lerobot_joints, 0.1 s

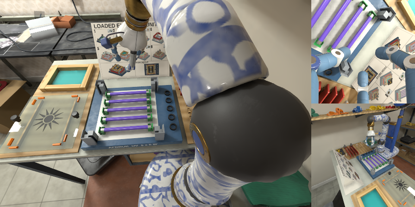R joints 60 -9 73 89 25 78 1, 432 212 284, 21 32 -92, 95 15 26, 44, tips 0 -30 146, 25 15 147, -26 15 147. Torso joints 364. Base. Head -5 53. Camera 14 145 580, 60 -5 -80, -9 -100 0
{"j1.pos": 60.4, "j2.pos": -9.3, "j3.pos": 72.8, "j4.pos": 88.9, "j5.pos": 24.7, "j6.pos": 77.9, "j7.pos": 0.7, "grip.pos": 31, "thumb_x.pos": 0.0, "thumb_y.pos": -29.9, "thumb_z.pos": 146.5, "index_x.pos": 25.5, "index_y.pos": 14.9, "index_z.pos": 146.7, "middle_x.pos": -26.0, "middle_y.pos": 14.6, "middle_z.pos": 146.6, "t1.pos": 364.3, "forward.pos": 0.0, "left.pos": 0.0, "turn_left.pos": 0.0, "pan.pos": -4.9, "tilt.pos": 53.1}

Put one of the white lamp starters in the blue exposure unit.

{"j1.pos": 48.4, "j2.pos": -2.4, "j3.pos": 62.8, "j4.pos": 89.7, "j5.pos": 21.7, "j6.pos": 77.6, "j7.pos": 1.3, "grip.pos": 30, "thumb_x.pos": 0.0, "thumb_y.pos": -30.3, "thumb_z.pos": 146.7, "index_x.pos": 25.8, "index_y.pos": 15.2, "index_z.pos": 146.7, "middle_x.pos": -26.5, "middle_y.pos": 14.6, "middle_z.pos": 146.7, "t1.pos": 364.2, "forward.pos": -0.1, "left.pos": 0.1, "turn_left.pos": 0.0, "pan.pos": -5.1, "tilt.pos": 53.0}
